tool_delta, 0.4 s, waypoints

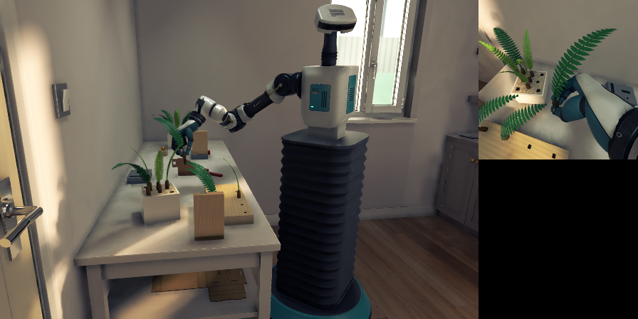R -215 307 1253, 14 86 -49, -99 8 -13, 7, tips 15 35 124, 24 58 125, 6 57 125, -10 42 56, -22 41 51. Base. Camera 1269, 0 26 97, 100 -1 0

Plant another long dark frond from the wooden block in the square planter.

R563647559509528472493t502514495i498493498m500494497r500500500l500500500 B500500500
